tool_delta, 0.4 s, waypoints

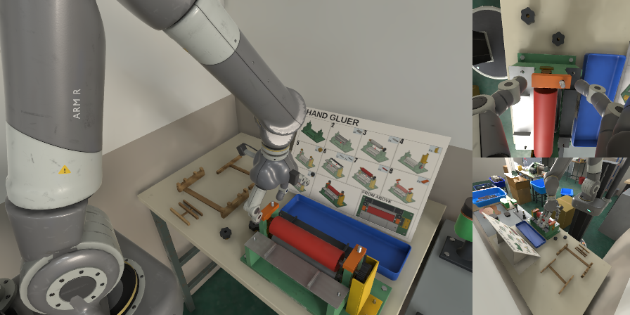R 34 503 528, -9 99 12, 69 -2 73, 76, tips 0 -51 176, 30 124 158, 0 49 178, -30 125 157. Base. Camera 1518, -6 55 83, 99 10 0

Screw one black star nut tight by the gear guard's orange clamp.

R549511510502494486501t500500500i500500500m500500500r500500500 B500500500
